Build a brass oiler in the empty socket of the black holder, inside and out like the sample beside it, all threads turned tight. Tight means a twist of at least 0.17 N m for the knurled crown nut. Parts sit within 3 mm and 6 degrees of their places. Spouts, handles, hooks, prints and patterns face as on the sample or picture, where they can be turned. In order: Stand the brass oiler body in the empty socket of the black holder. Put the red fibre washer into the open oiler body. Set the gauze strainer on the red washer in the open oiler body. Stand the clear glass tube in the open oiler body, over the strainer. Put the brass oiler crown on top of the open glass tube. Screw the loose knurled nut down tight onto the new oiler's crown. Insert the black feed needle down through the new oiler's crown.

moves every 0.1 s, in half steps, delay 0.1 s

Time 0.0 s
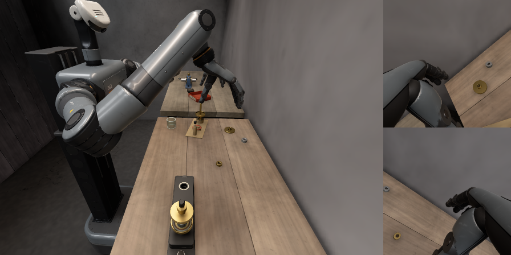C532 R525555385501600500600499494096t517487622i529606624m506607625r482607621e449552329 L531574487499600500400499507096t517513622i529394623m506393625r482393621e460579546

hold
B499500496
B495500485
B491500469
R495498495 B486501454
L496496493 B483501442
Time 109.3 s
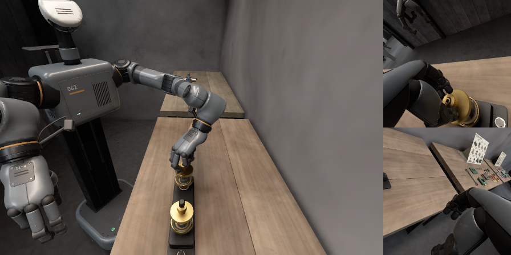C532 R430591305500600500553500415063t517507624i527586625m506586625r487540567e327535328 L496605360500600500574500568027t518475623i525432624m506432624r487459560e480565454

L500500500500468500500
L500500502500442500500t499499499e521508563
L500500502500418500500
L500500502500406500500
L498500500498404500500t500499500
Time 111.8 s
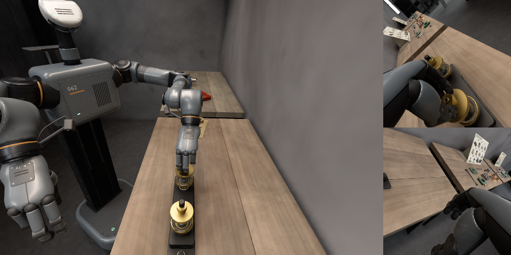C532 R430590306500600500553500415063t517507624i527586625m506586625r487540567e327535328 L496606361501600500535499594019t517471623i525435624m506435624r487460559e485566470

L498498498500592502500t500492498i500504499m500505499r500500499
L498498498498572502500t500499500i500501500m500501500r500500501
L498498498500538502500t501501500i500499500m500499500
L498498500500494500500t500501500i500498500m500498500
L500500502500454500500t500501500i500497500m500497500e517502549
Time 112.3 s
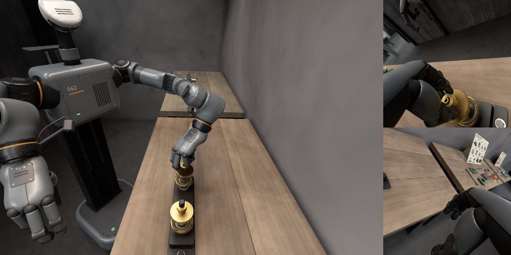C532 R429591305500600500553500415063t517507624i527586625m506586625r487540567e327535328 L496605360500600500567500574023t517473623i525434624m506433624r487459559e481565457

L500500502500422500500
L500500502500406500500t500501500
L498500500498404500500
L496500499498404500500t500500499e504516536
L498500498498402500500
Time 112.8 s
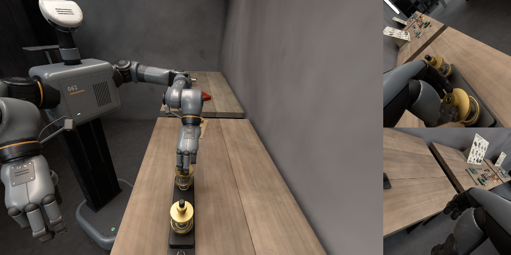C532 R430591306500600500553500415063t517507624i527586625m506586625r487540567e327535328 L496606361500600501482499598026t517474623i525432624m506431624r487459559e485566474

L500500498498398500500
L502500500498398500500
L500498500500398500500
L500498498500398502500t500499500
L500500498500406500500t500498501i500502500m500504500r500500508
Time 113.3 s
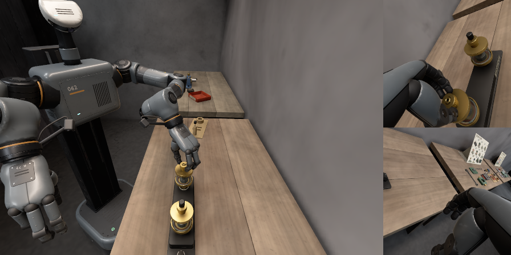C532 R430590306500600500553500415063t517507624i527586625m506586625r487540567e327535328 L496606360499600499410500543027t517475622i525432624m506431624r487459559e483569464

L500500500502428500500t500503501
L500500502502460500500i500503501r500500506e488496464
L500500502502502500500t500498500i500499501m500500499
L500500502502542500500t501490498i500502499m500503498r500500498
L503500503502574500500t501482496i500506498m500507498r500500497
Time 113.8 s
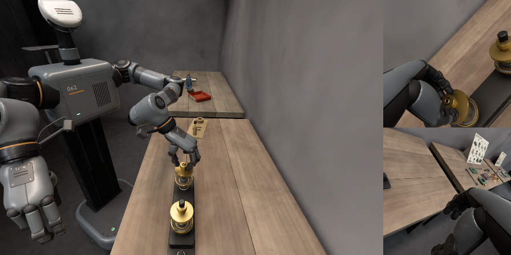C532 R429591305500600500553500415063t517507624i527586625m506586625r487540567e327535328 L496606360500600500406500534023t517473623i525434625m506434624r487460566e481569460

L503500503500592500500t501482496i499507498m500508498e520494571
L500500500500600500500t501484496m500509498r500500497
L500500500500602500500i499507498m500510497r500500497
L502500500500602500500
L502500500500600500500t500486496m500509496r500500497
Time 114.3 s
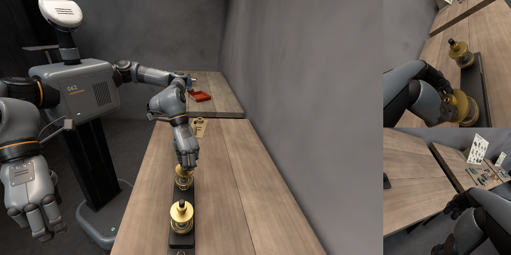C532 R430590306500600500553500415063t517507624i527586625m506586625r487540567e327535328 L496606361501600501478499598019t518471623i525435624m506435624r487459561e485567474

L502500500500600500500t500487496i500506499m500508497
L502500500500598502500t500488497i500505499m500507497r500500497
L500500498500598502500t499489497r500499497
L500500498500594502500t499492498i500503499m500504498r500500499
L498500498498576502500t499498500i500501500m500501500r500500501
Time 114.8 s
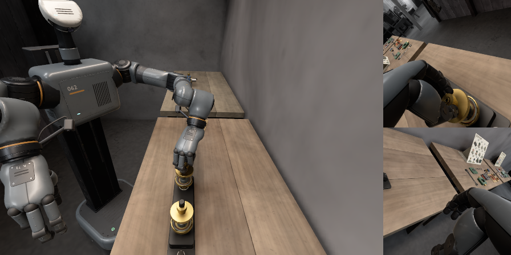C532 R430590306500600500553500415063t517507624i527586625m506586625r487540567e327535328 L496606361501600500555499583020t519471623i525434624m506436624r487459558e483566462

L496500499498552502500t499501500i500499500m500499500
L496500501500526500500t499501500i500499500m500497501
L498500500t499502500i500498500r500500501
Lt500502500i500497500m500497500
Li500498500m500497500
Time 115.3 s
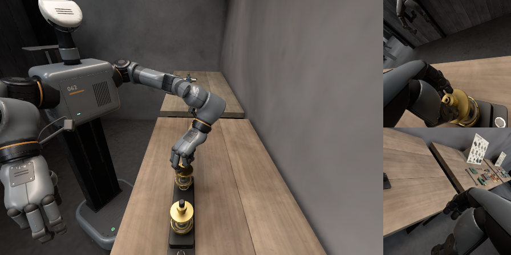C532 R430590306500600500553500415063t517507624i527586625m506586625r487540567e327535328 L496606360500600499573500568027t518475624i525431624m506433624r487459560e480565455

Lt500502500
hold
L500498500500486500500t500500499
L500498500500466500500
L500500502500440500500t500499500e521504565
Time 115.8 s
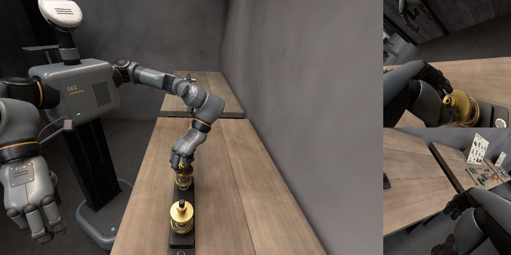C532 R430591305500600500553500415063t517507624i527586625m506586625r487540567e327535328 L496605360500600500565500576029t518476623i526431624m506431624r487459560e481566458

L501500504500416500500
L500500502498404500500
L498500500498404500500t499500500m500499500r500501502
L498500498498404502500t499501500i500499500r500501504e501520524
L498500498498400502500r500500505
